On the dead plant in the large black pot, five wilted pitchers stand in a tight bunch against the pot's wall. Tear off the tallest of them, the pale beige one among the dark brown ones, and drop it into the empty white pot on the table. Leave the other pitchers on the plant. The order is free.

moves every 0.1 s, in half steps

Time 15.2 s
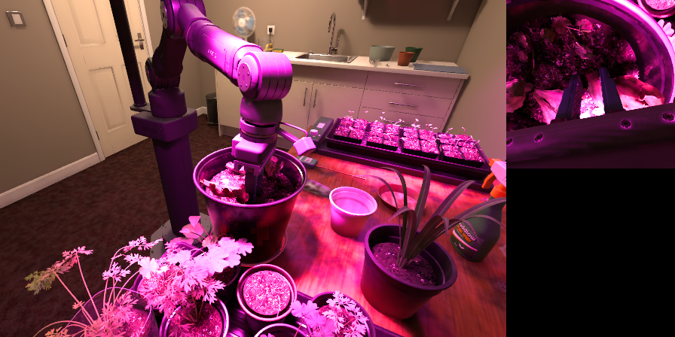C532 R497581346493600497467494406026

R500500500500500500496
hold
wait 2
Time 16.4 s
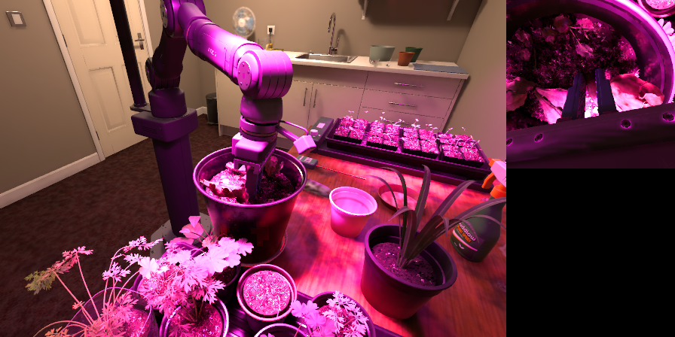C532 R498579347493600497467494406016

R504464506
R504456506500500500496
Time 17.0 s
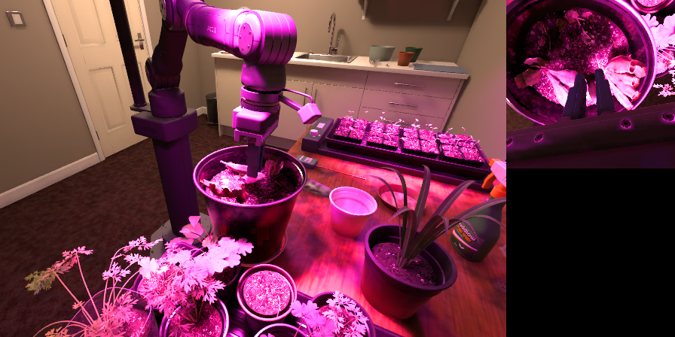C532 R498568348493600496467494406014

R502486500
R500496500
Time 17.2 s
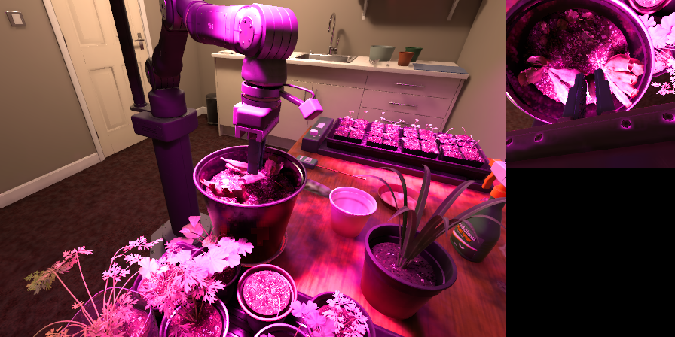C532 R498566348493600496467494406014

hold
hold
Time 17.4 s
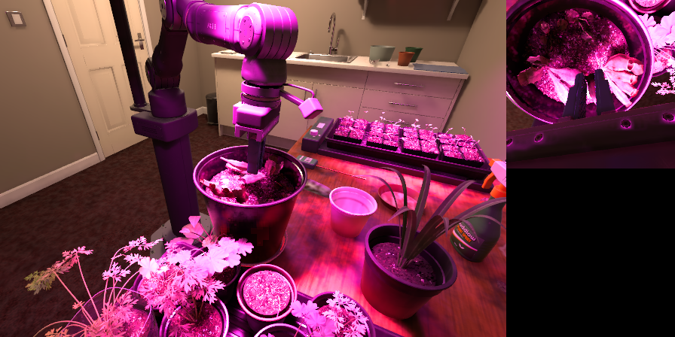C532 R498566348493600496467494406014

R514496505500500498506
R532488507498500494500
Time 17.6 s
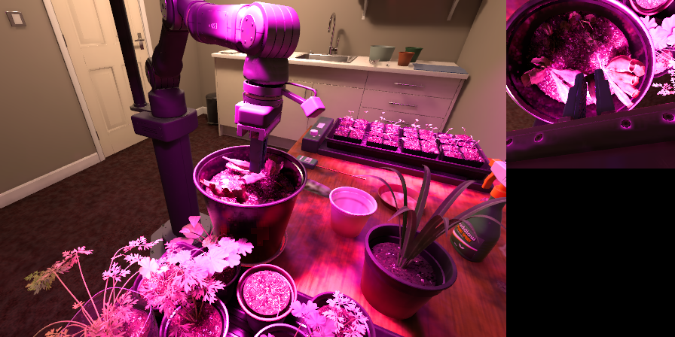C532 R499565348494600496467495406014

R553482512497502488500
R571478517495504484500
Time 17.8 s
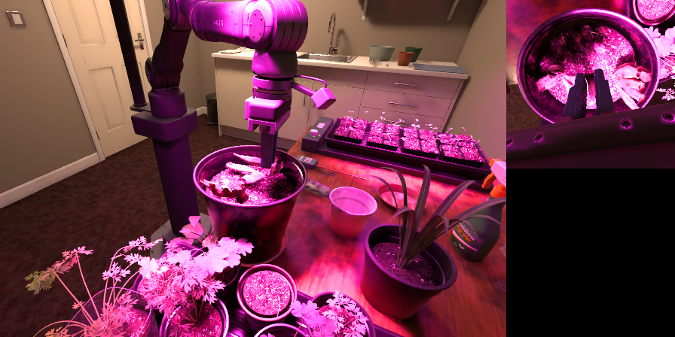C532 R507563350499600495466495406013

R589480522493504480500
R599484525493504478500
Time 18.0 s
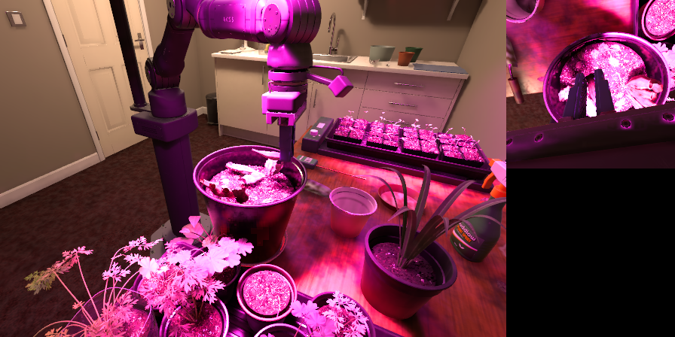C532 R517561353507599492464495407013

R605492525493502478500
R605498525493502478500
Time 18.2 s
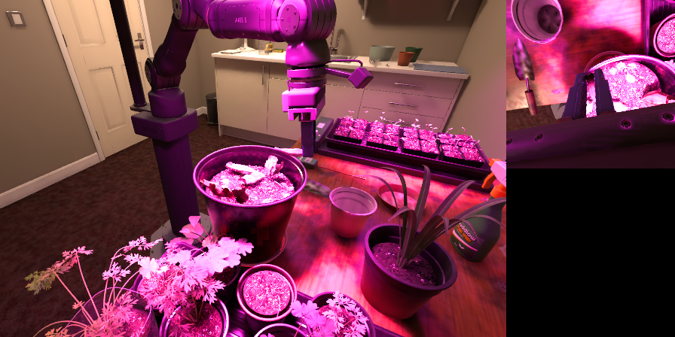C532 R528560355515598489463495407013

R605504525491504476500
R605510527491504474500
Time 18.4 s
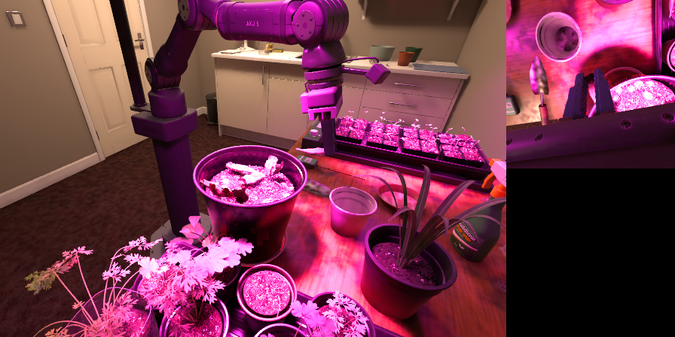C532 R540561358523596486461496408013

R597526522491504474500
R593542520491506472500
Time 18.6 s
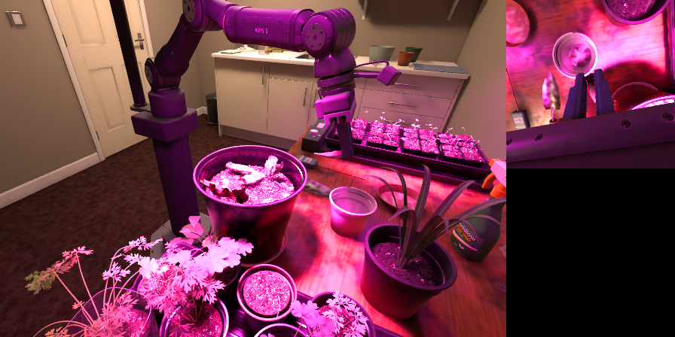C532 R548563360530594483459497409013

R581562518491506472506
R565576515491504474500
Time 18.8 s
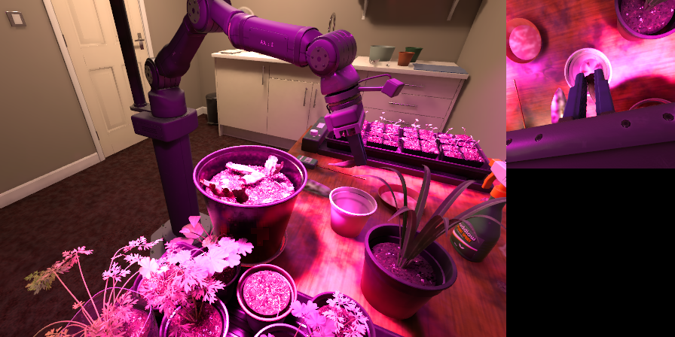C532 R559571362541589479457499410013

R546578510491502478500
R528570505493504480500
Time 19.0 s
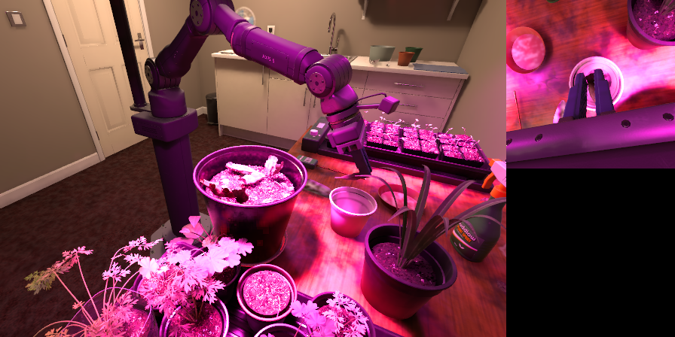C532 R563579363548584476456499410013

R514554503495504486500
R508536500496500492500
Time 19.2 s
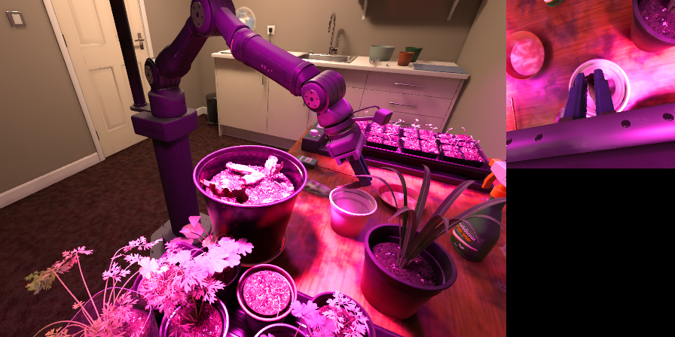C532 R565584364551582474455500411012

R504520500
hold
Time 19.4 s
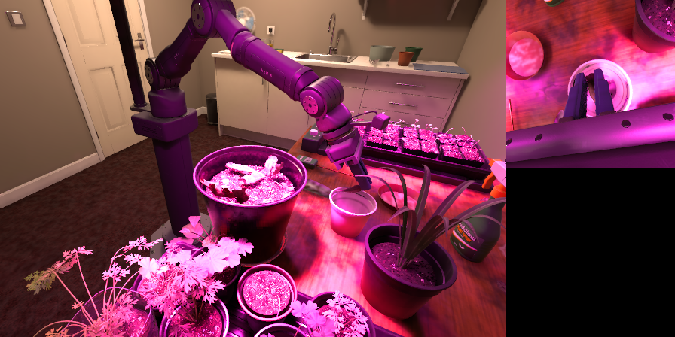C532 R565586364552581474455500411012

hold
hold
R504512500
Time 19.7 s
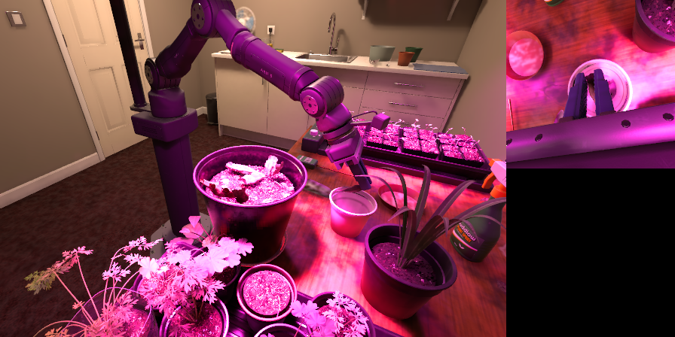C532 R565586364552581474455500411012

R506526500
R508540500
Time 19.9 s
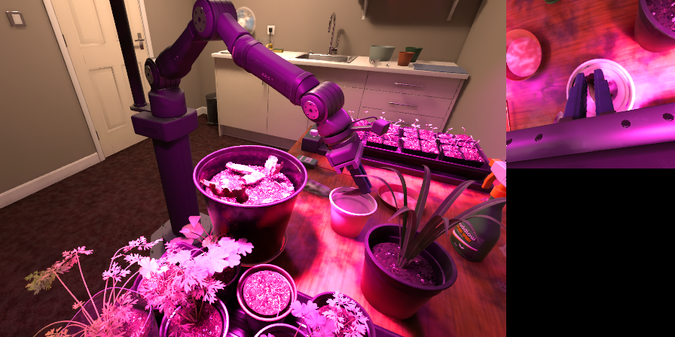C532 R566589364552581474455500411012

R508548500
R506554500
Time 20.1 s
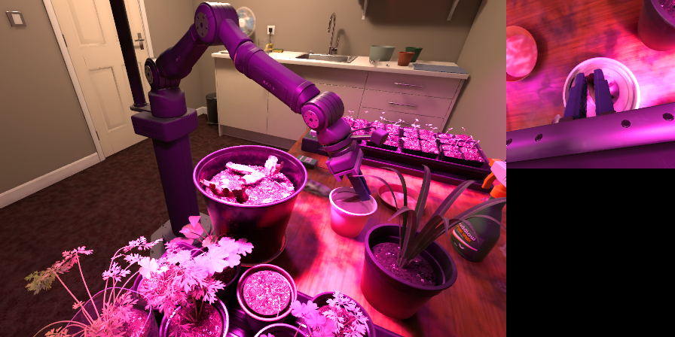C532 R567595364552581474455500411012

R502550500
R500542500
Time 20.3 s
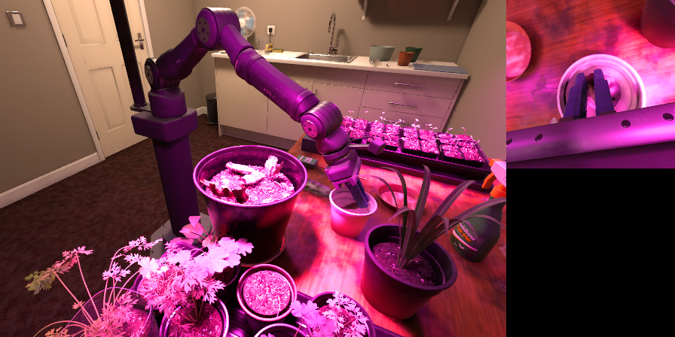C532 R567600364552581474455500411012

R500528500500500500520
R500516500
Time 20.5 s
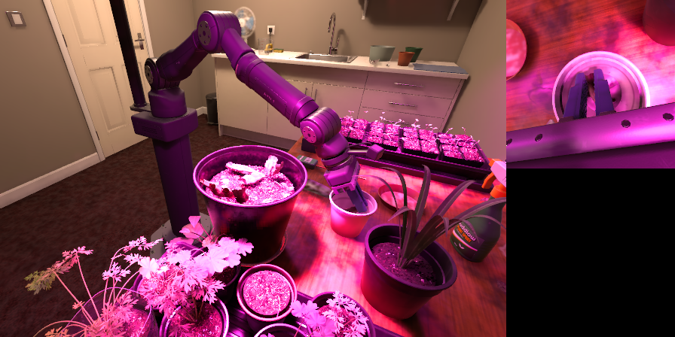C532 R567603364552581474455500411012

hold
hold
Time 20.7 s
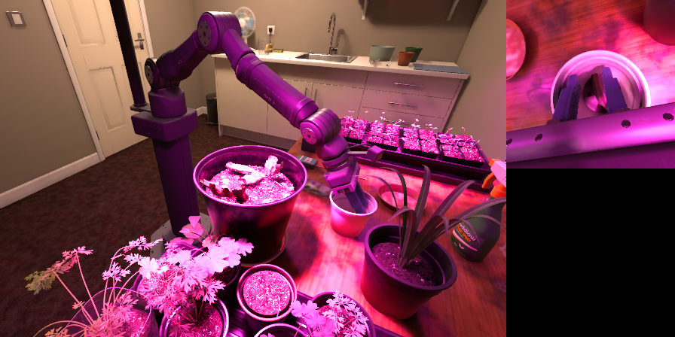C532 R567603364552581474455500411032

hold
hold
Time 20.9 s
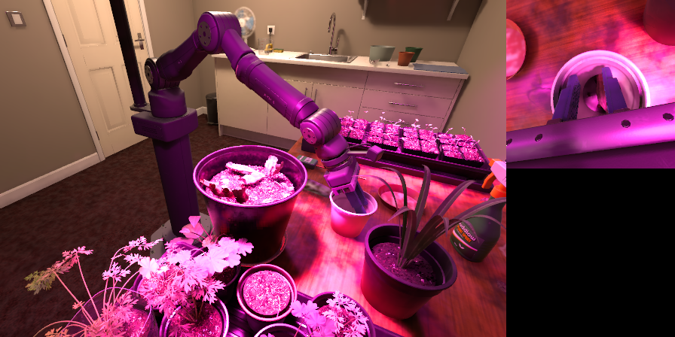C532 R567603364552581474455500411032

hold
hold
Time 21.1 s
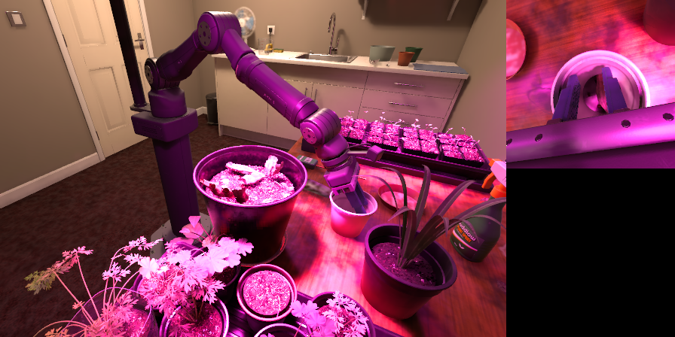C532 R567603364552581474455500411032

R496482502
R492464504
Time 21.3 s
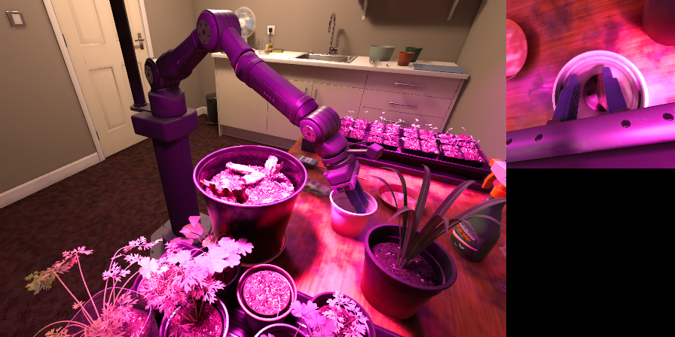C532 R567602364552581474455500411032

R488440505
R486426507500500500540
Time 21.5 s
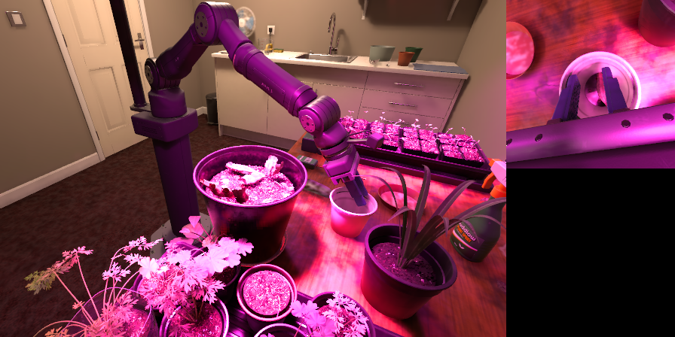C532 R565594364552581474455500411032

R484416509500500500540
R484422507500500500540
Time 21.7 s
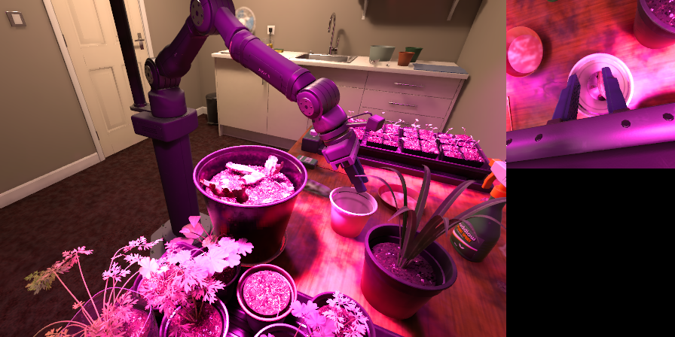C532 R563585366552581473455500411032

R488440505500500500540
R492460504500500500540
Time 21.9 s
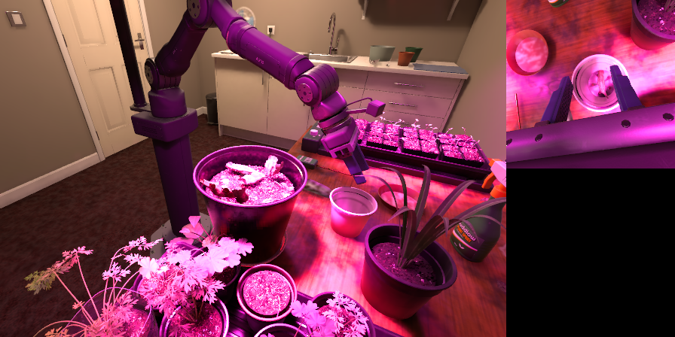C532 R562580366553581473455500411053

R496482504502500500540
R498494500502500500538
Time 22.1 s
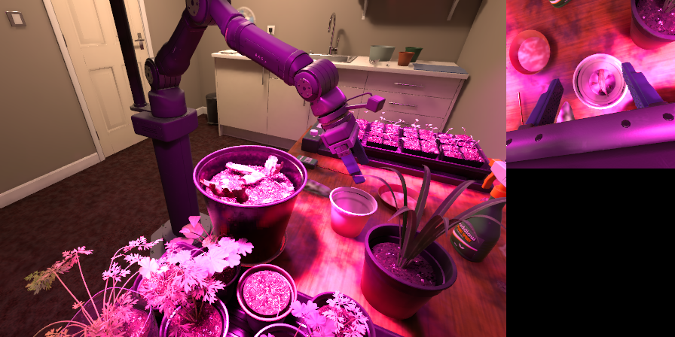C532 R562578366552581474455500411093

hold
hold
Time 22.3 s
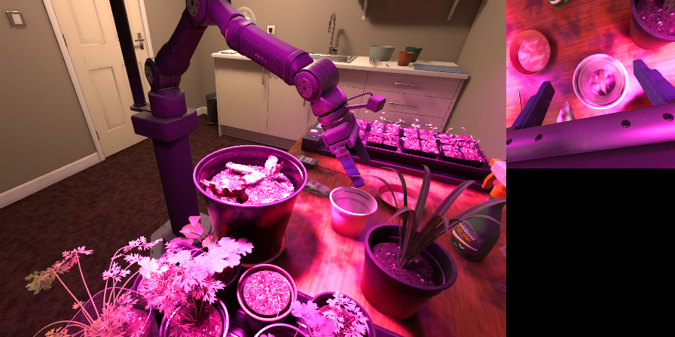C532 R562578366552581474455500411110

hold
hold
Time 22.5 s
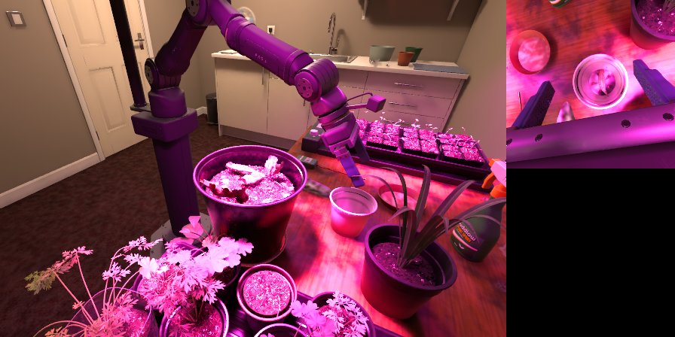C532 R562578366552581474455500411110

hold
hold
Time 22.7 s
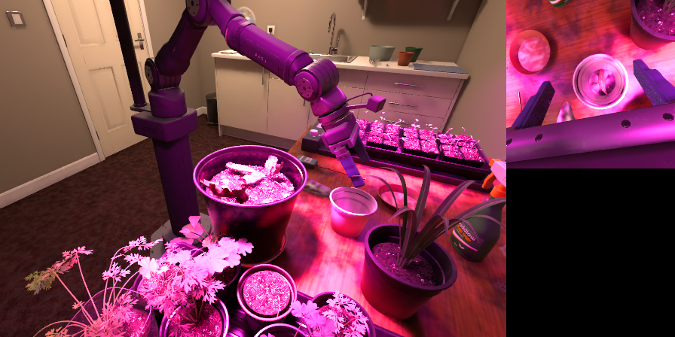C532 R562578366552581474455500411110

hold
hold
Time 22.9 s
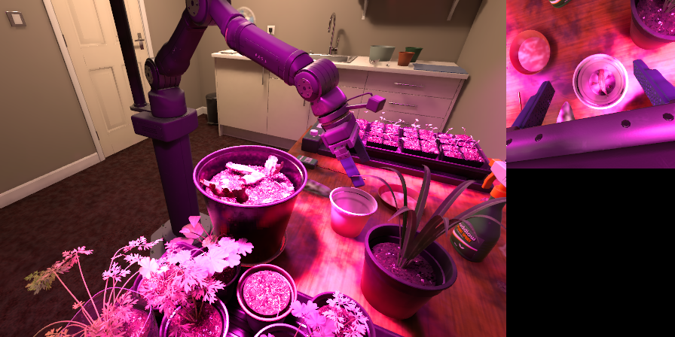C532 R562578366552581474455500411110

done
